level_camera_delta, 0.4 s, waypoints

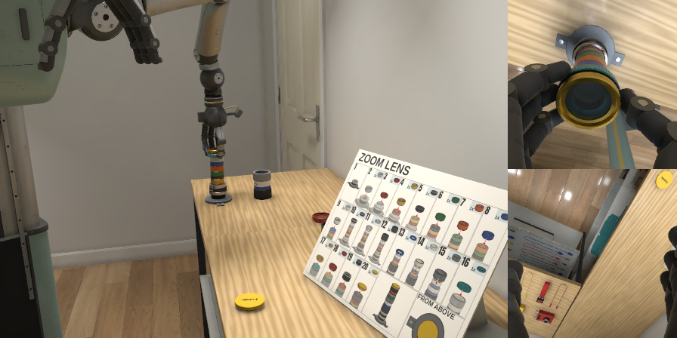R -215 15 752, 0 100 0, 77 0 64, 126, tips 0 -75 145, 23 74 147, 0 74 147, -23 74 147. L -135 348 1651, -1 100 0, 39 1 -92, 50, tips 0 31 144, 23 -27 146, 0 -36 147, -23 -28 146. Base. Camera 1363, -1 24 97, 100 5 0

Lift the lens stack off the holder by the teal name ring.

R500500500 L502454495500500500486t500475492i500511497m500523495r500512497 B500500500
